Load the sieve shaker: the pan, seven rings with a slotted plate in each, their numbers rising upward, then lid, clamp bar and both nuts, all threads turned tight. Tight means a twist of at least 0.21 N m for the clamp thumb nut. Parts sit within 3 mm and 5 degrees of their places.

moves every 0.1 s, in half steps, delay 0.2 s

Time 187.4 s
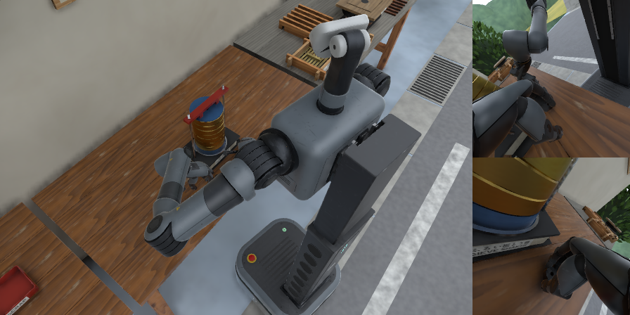C555 R514813478500600500509500600021t516526623i525564624m506565625r486559621e601751448 L470795430500600500414500449041t517482624i526425625m506425625r485424621e460710342

R500484500t502516495i499491497m500493497
R500472500
R500466500e506506502
R500476500
hold
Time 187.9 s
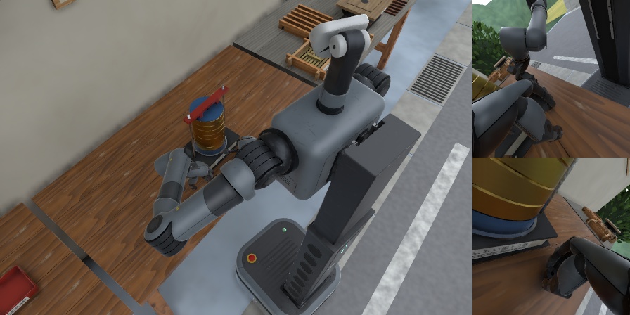C555 R514810478500600500509500600020t516527623i525563624m506565625r486558621e602751448 L470795431500600500414500449041t517482624i526425625m506425625r485424621e460710342

hold
hold
R496480504500492500500
R494456508500482500500
R490434514500474500500
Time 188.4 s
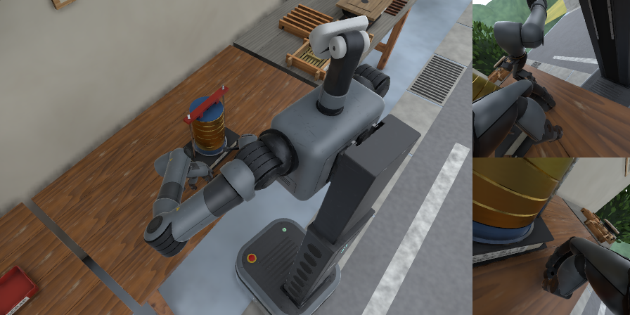C555 R514806478500600500508500600020t516527623i525563624m506565625r486558621e602752448 L470795430500600500414500449041t517482624i526425625m506425625r485424621e460710342

R488418516500468500500
R488408518500464500500t503517495m500492497e513496538
R488406518500464500500t504520494i499490497e507496542
R488406518500464498500t504522494i499488497m500491497e501494540
R488406518498464498500t504523493i499488496e495492540
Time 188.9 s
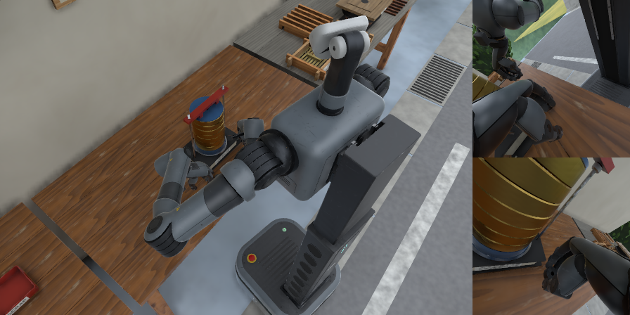C555 R511785482500600501480499598020t516527623i525563624m506565625r486558621e606751455 L470795430500600500414500449041t517482624i526425625m506425625r485424621e460710342

R488404518498464500500i499487496e491492542
R490404516500462500500t503522493m500490496
R490406516500462500500
R488408518500464500500
R486410520500464498500
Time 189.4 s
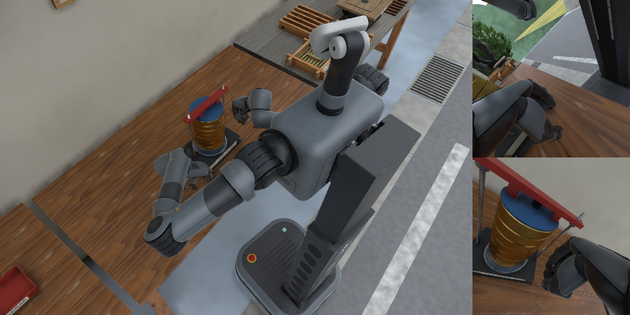C555 R508759486500600500446500584020t516528623i525563625m506565625r486558621e605749466 L470795430500600500414500449041t517482624i526425625m506425625r485424621e460710342

R486412520498464498500
R482416522498464500500e457478545
R480424524500464500500
R473434527500464500500
R467446531498462500500
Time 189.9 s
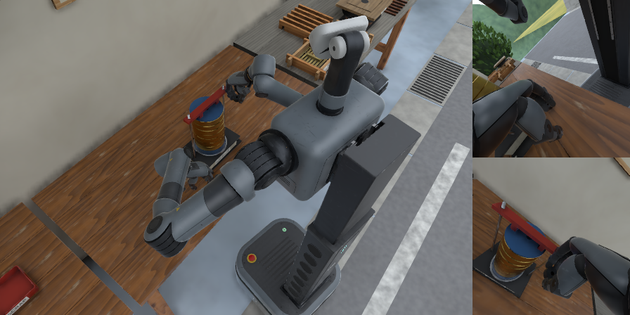C555 R504735492500600500420500561020t516528623i525563625m506565625r486558621e595745477 L470795430500600500414500449041t517482624i526425625m506425625r485424621e460710342

R461460537498462500500
R457470539500466502500
R461482535500472502500
R471490527500478502500
R484496516500488500500
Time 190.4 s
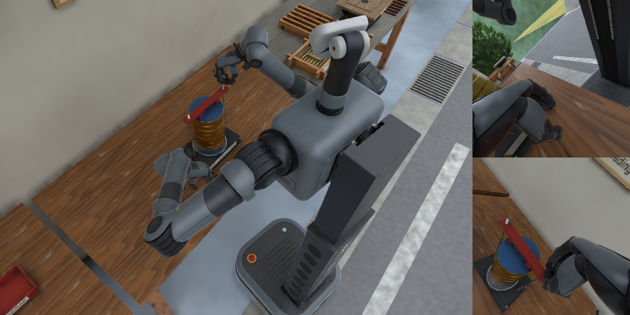C555 R494723501500600500405500530020t516528623i525563625m506565625r486558621e583737488 L470795430500600500414500449041t517482624i526425625m506425625r485424621e460710342

R494498508500496500500
Rt503519494i499489496m500491497
R500500500t503515496i499491497m500492497
hold
hold
